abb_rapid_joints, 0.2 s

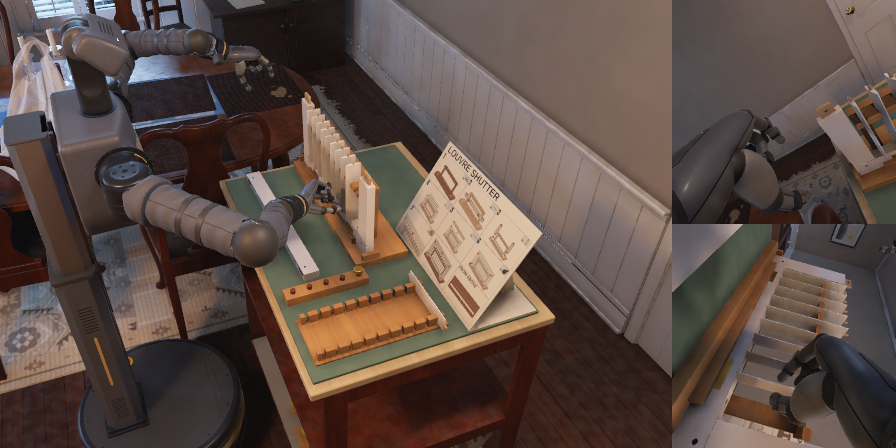R joints 91 56 -121 120 -25 -36 42, 576 -159 147, 90 -12 -42, 17 98 9, 6, tips 15 32 124, 16 62 126, 6 44 74, -10 40 66, -22 39 59. L joints 91 74 -72 131 53 -75 62, 517 285 326, 35 2 -94, -94 -5 -35, 43, tips 15 -7 124, 15 -86 125, 6 -43 74, -10 -40 66, -22 -39 59. Torso joints 734. Base. Camera 47 -1435 1191, 30 72 -63, 92 -39 -1
T_ROB_R: MoveAbsJ [90.6,56.0,-121.2,120.4,-25.2,-35.9,42.5], vmax, fine, tool0;
T_ROB_R: g_MoveTo 6.0;
T_ROB_R: Set_thumb [15.0,31.8,124.4];
T_ROB_R: Set_index [15.8,61.9,125.7];
T_ROB_R: Set_middle [6.0,43.7,74.1];
T_ROB_R: Set_ring [-10.1,40.3,65.9];
T_ROB_R: Set_little [-21.8,39.0,58.9];
T_ROB_L: MoveAbsJ [90.9,73.9,-71.7,131.1,52.8,-75.4,62.3], vmax, fine, tool0;
T_ROB_L: g_MoveTo 42.8;
T_ROB_L: Set_thumb [15.1,-7.1,124.4];
T_ROB_L: Set_index [15.1,-86.4,125.5];
T_ROB_L: Set_middle [6.0,-43.4,74.2];
T_ROB_L: Set_ring [-9.9,-39.9,65.8];
T_ROB_L: Set_little [-21.7,-39.4,59.4];
Set_torso [734.0];
Set_base [0.0,0.0,0.0];

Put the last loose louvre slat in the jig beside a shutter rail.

T_ROB_R: MoveAbsJ [92.1,58.0,-121.0,123.4,-17.2,-40.2,43.5], vmax, fine, tool0;
T_ROB_R: g_MoveTo 5.9;
T_ROB_R: Set_thumb [15.4,32.5,124.6];
T_ROB_R: Set_index [15.7,61.9,125.6];
T_ROB_R: Set_middle [5.7,43.9,73.8];
T_ROB_R: Set_little [-21.6,39.0,59.1];
T_ROB_L: MoveAbsJ [90.9,73.9,-71.7,131.1,52.9,-75.4,62.3], vmax, fine, tool0;
T_ROB_L: g_MoveTo 43.1;
T_ROB_L: Set_thumb [15.1,-7.2,124.4];
T_ROB_L: Set_index [14.6,-86.2,125.5];
T_ROB_L: Set_middle [6.0,-43.5,73.8];
T_ROB_L: Set_ring [-9.9,-39.9,65.9];
T_ROB_L: Set_little [-21.5,-39.4,59.4];
